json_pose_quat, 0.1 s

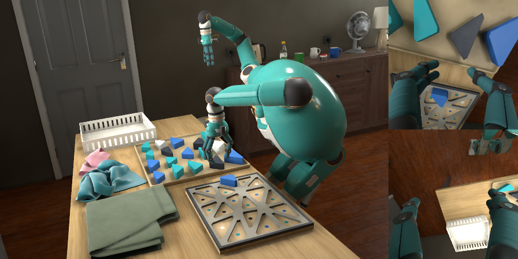R 299 -400 1093, 0 0 -100, 0 100 0, 126, tips 0 -75 146, 12 74 147, -12 74 147. L 421 321 833, 1 1 -100, -94 -34 -1, 54, tips 0 36 145, 12 -35 147, -12 -35 147. Base. Camera 658 1480 1361, -12 -94 -33, -98 16 -9
{"right": {"position": [0.299, -0.400, 1.093], "rotation": [0.000, 0.001, 1.000, -0.001], "gripper": 0.126, "thumb": [0.000, -0.075, 0.146], "index": [0.012, 0.074, 0.147], "middle": [-0.012, 0.074, 0.147]}, "left": {"position": [0.421, 0.321, 0.833], "rotation": [0.004, -0.820, 0.573, -0.001], "gripper": 0.054, "thumb": [0.000, 0.036, 0.145], "index": [0.012, -0.035, 0.147], "middle": [-0.012, -0.035, 0.147]}, "base": [0.000, 0.000, 0.000]}

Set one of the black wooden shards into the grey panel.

{"right": {"rotation": [0.000, 0.001, 1.000, 0.000]}, "left": {"position": [0.424, 0.278, 0.831], "rotation": [0.001, -0.764, 0.645, -0.002]}}
